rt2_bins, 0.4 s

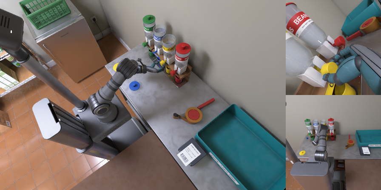R 563 62 167, 100 7 1, 7 -99 -15, 25, tips 12 19 104, 17 57 105, 3 57 105. Base. Camera 133 -492 1082, 17 42 -89, 81 -58 -12

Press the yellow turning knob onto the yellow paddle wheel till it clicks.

0 134 128 129 128 128 128 222 128 128 128 128 128 128 128 128 128 128 128 128
